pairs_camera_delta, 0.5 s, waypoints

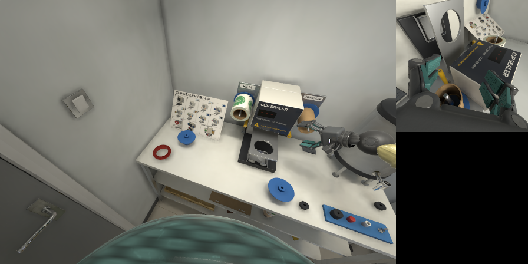R 513 9 714, -44 -12 89, -33 -90 -29, 94. Base. Camera 841, -1 -70 -72

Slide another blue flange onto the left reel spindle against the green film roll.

position x=-183 y=-11 z=+60 rotation rx=-18.0 ry=-8.4 rz=+14.4 grip=-38 | base forward=+0 left=+0 turn_left=+0.0
